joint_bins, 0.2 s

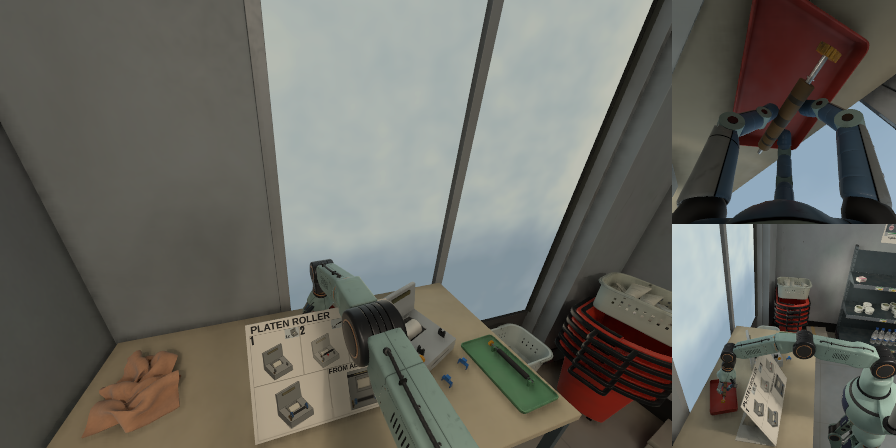R joints -6 69 36 1 60 -9, 744 82 913, 18 4 -98, 95 24 19, 31, tips 0 -16 148, 23 14 147, -24 14 146. Torso joints 321. Base. Camera 58 187 1609, 89 -23 -39, -25 -97 0

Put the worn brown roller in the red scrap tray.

127 132 123 128 129 129 29 128 128 128 128 128 128 128 128 128 128 128 128 128
